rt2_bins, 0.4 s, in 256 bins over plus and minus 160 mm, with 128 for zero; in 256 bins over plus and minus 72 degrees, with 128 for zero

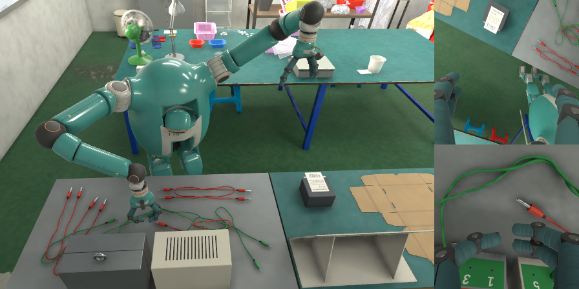R 432 -275 65, 15 -2 -99, 14 99 0, 13, tips 0 -16 128, 12 15 130, -12 15 130. L 398 383 521, 0 0 -100, 0 -100 0, 126, tips 0 75 145, 12 -74 147, -12 -74 147. Base. Camera 1158 -351 1052, -67 35 -65, 45 89 2

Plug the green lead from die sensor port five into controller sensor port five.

0 93 90 131 127 129 199 223 128 128 128 128 129 128 128 129 128 128 128 128 128 128 128 0 128 128 128 128 128 128 128 128 128 128 128 128
